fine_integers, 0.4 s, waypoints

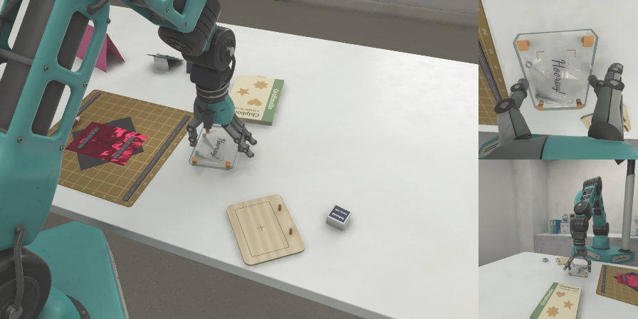R 404 292 35, 0 0 -100, 82 -57 0, 85, tips 0 -51 123, 19 73 119, 0 49 124, -19 74 118. Camera 200 -330 623, 27 66 -70, 92 -40 -3
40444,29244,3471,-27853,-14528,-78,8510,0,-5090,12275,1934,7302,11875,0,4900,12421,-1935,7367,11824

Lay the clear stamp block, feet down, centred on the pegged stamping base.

40452,28803,4682,-27758,-14711,-67,7046,0,-2052,12165,1935,7409,11771,0,246,11672,-1935,7368,11783
